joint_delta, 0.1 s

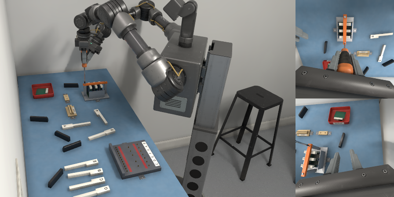R joints 109 41 -113 98 -42 9 -79, 638 -199 145, 36 46 -81, 78 -62 0, 30. L joints 132 -16 -138 70 -41 57 -151, 566 -38 228, 0 0 -100, -41 91 0, 29. Torso joints 690. Base. Camera -78 1337 892, 17 -85 -50, -96 -25 9

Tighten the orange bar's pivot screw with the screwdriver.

R501501500502500499501500 L513496516490465514560471 B500500500
